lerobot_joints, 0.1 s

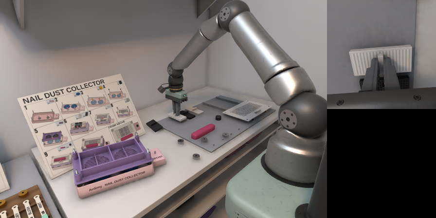R joints 21 46 16 89 -16 48 -88, 614 -99 47, 0 0 -100, 100 -1 0, 7. Torso joints 498. Base. Camera -107 587 492, 71 -59 -39, -66 -75 -5
{"j1.pos": 20.9, "j2.pos": 46.0, "j3.pos": 16.5, "j4.pos": 88.6, "j5.pos": -16.0, "j6.pos": 47.8, "j7.pos": -88.0, "grip.pos": 6, "t1.pos": 497.5, "forward.pos": 0.0, "left.pos": 0.0, "turn_left.pos": 0.0}

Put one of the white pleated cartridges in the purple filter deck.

{"j1.pos": 19.4, "j2.pos": 41.5, "j3.pos": 17.3, "j4.pos": 90.2, "j5.pos": -14.8, "j6.pos": 50.5, "j7.pos": -85.6, "grip.pos": 0, "t1.pos": 497.5, "forward.pos": 0.0, "left.pos": 0.2, "turn_left.pos": 0.0}
